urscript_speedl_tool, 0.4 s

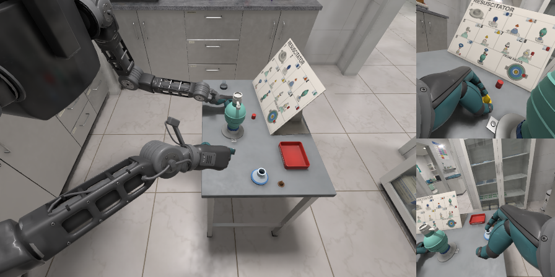R 35 497 359, 15 72 68, 98 0 -22, 31, tips 15 15 125, 15 78 125, 6 44 74, -10 41 66. L 156 733 747, 54 65 -54, -71 0 -71, 12, tips 15 -27 124, 15 -66 126, 6 -43 74, -10 -40 66. Base. Camera 748, 0 78 63, 100 0 0

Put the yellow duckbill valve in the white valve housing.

speedl(in_tool([0.000, 0.000, 0.000, 0.00, 0.00, 0.00]), a=5) # right
rq_move(173) # right
set_thumb([0.000, 0.000, 0.000]) # right
set_index([0.000, 0.000, 0.000]) # right
set_middle([0.000, 0.000, 0.000]) # right
set_ring([0.000, 0.000, 0.000]) # right
speedl(in_tool([0.000, 0.000, 0.000, 0.00, 0.00, 0.00]), a=5) # left
rq_move(251) # left
set_thumb([0.001, -0.014, 0.000]) # left
set_index([0.003, 0.024, 0.001]) # left
set_middle([0.000, 0.000, 0.000]) # left
set_ring([0.000, 0.000, 0.000]) # left
set_base([0.000, 0.000, 0.000])
